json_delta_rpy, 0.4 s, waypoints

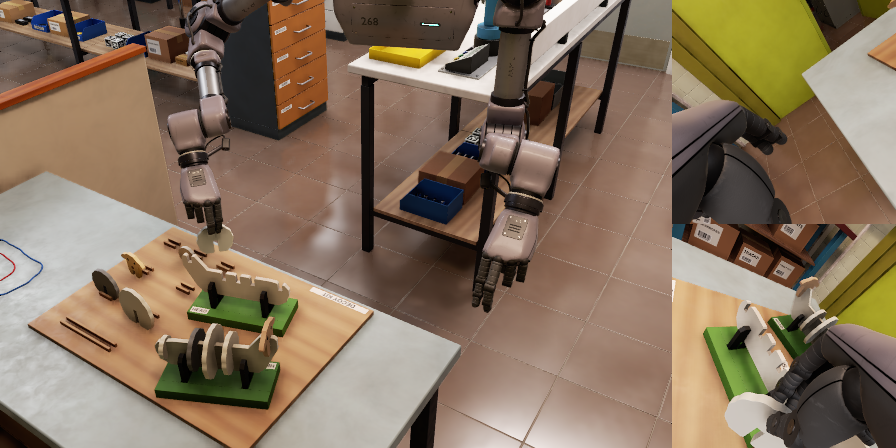R 303 -368 168, 5 2 -100, 82 57 6, 3, tips 15 38 124, 21 56 125, 5 54 125, -12 42 56, -28 40 51. L 445 240 231, 5 -1 -100, -96 26 -5, 96, tips 15 12 123, 26 -105 124, 5 -106 125, -11 -40 66, -27 -38 60. Base. Camera 1378 227 983, -79 -23 -56, -26 96 -3

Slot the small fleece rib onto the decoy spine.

{"right": {"position": {"x": 21.7, "y": 31.6, "z": 26.7}, "rotation": {"roll": 0.4, "pitch": 0.1, "yaw": 25.8}, "grip": 0.00, "thumb": {"thumb_x": 5.1, "thumb_y": 35.7, "thumb_z": -18.9}, "index": {"index_x": -2.0, "index_y": -18.9, "index_z": -9.0}, "middle": {"middle_x": 0.0, "middle_y": -17.6, "middle_z": -10.4}, "ring": {"ring_x": 0.2, "ring_y": -0.4, "ring_z": 0.2}, "little": {"little_x": 0.2, "little_y": 0.1, "little_z": -0.1}}, "left": {"position": {"x": 0.1, "y": -0.1, "z": 0.0}, "thumb": {"thumb_x": 0.0, "thumb_y": -0.3, "thumb_z": 0.1}, "index": {"index_x": 0.0, "index_y": 0.1, "index_z": 0.0}, "middle": {"middle_x": 0.0, "middle_y": 0.1, "middle_z": 0.0}, "ring": {"ring_x": 0.2, "ring_y": 0.5, "ring_z": 0.8}, "little": {"little_x": 0.2, "little_y": 0.1, "little_z": 0.1}}, "base": {"forward": -0.1, "left": 0.0, "turn_left": 0.0}}
